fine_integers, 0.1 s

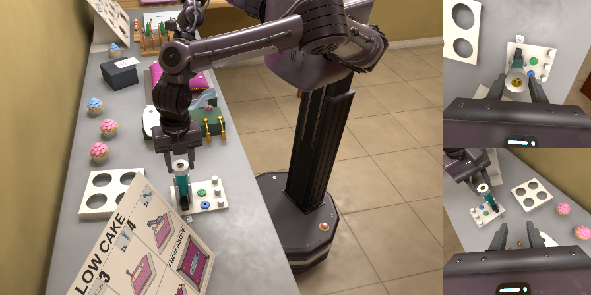R 506 -51 231, 59 43 -68, 59 -80 0, 36. L 591 163 140, 0 0 -100, -96 29 0, 43. Base. Camera 816 735 740, -39 -64 -66, -85 52 -1
50567,-5144,23088,-25383,-8376,-11040,3583,59139,16346,14030,-18670,25252,-78,4339,0,0,0

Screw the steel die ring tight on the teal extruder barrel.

50602,-5109,23064,-25388,-8380,-11033,3583,59185,16386,13865,-18696,25222,-35,5604,-18,-2,0
